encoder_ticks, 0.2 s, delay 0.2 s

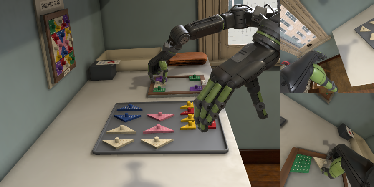R joints 81 77 -89 94 56 -61 61, 507 -507 796, 0 1 -100, 83 -56 -1, 18, tips 15 23 124, 15 68 125, 7 43 72, -10 42 63, -21 39 57. L joints 69 59 -39 109 65 -96 35, 498 316 971, 0 0 -100, -100 0 0, 96, tips 15 12 123, 21 -106 124, 4 -106 125, -13 -107 122, -28 -104 102. Torso joints 288. Base. Camera 709 846 1223, -8 -94 -33, -99 11 -8
2973,2929,1031,3114,2682,1354,2745,18,15,23,124,15,68,125,7,43,72,-10,42,63,-21,39,57,2839,2724,1605,3283,2789,958,2452,96,15,12,123,21,-106,124,4,-106,125,-13,-107,122,-28,-104,102,288,0,0,2048

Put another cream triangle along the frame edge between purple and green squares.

3034,2910,1010,3132,2702,1314,2736,12,15,27,124,15,66,125,6,44,74,-10,40,65,-21,39,59,2838,2724,1605,3283,2789,959,2452,96,15,12,123,21,-106,124,4,-106,125,-13,-107,122,-28,-104,102,289,0,0,2048
